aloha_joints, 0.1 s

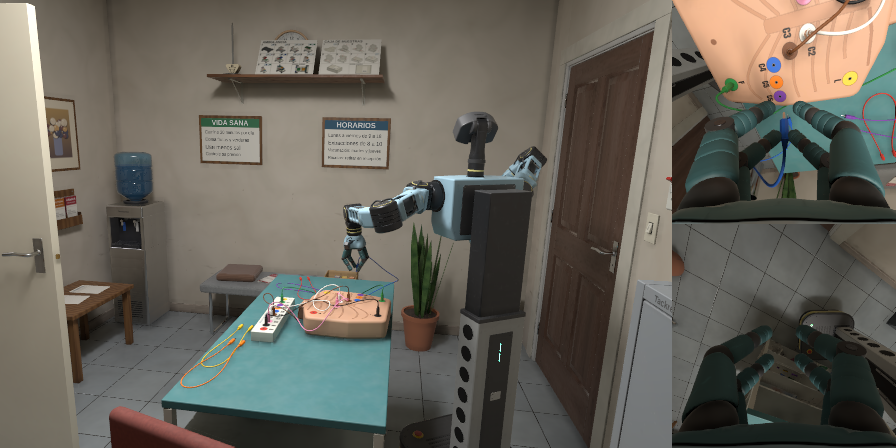R joints -38 132 9 124 -81 48 50, 372 -320 192, -2 -10 -99, -100 0 2, 24, tips 18 -20 131, 19 20 131, -19 20 131, -19 -20 131. L joints 99 133 -113 140 -101 82 53, 215 414 200, 3 -10 -99, 71 70 -5, 17, tips 19 17 131, 19 -17 131, -19 -10 130, -19 12 131. Torso joints 827. Base. Camera -1297 1099 693, 91 -36 -19, -36 -93 2
[1.734, 2.325, -1.974, 2.441, -1.764, 1.434, 0.918, 0.15, 0.019, 0.017, 0.131, 0.019, -0.017, 0.131, -0.019, -0.010, 0.130, -0.019, 0.012, 0.131, -0.657, 2.311, 0.154, 2.165, -1.418, 0.845, 0.864, 0.21, 0.018, -0.020, 0.131, 0.019, 0.020, 0.131, -0.019, 0.020, 0.131, -0.019, -0.020, 0.131, 0.827, 0.000, 0.000, 0.000]

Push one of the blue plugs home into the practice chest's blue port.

[1.613, 2.568, -1.941, 2.410, -1.628, 1.250, 0.581, 0.15, 0.019, 0.017, 0.131, 0.019, -0.017, 0.131, -0.019, 0.002, 0.125, -0.019, -0.003, 0.124, -0.662, 2.314, 0.158, 2.161, -1.416, 0.845, 0.864, 0.21, 0.018, -0.020, 0.131, 0.019, 0.020, 0.131, -0.019, 0.020, 0.131, -0.019, -0.020, 0.131, 0.827, 0.000, 0.000, 0.000]
